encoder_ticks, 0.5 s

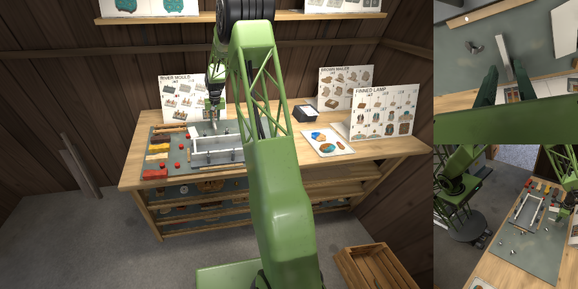R joints -4 41 96 0 43 4, 896 57 926, 0 0 -100, 1 100 0, 32. Torso joints 606. Base. Camera 23 182 1534, 73 -11 -67, -15 -99 0
2004,2518,3138,2050,2533,2095,32,606,0,0,2048

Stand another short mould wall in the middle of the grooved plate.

2004,2542,3151,2050,2496,2095,32,606,0,0,2048
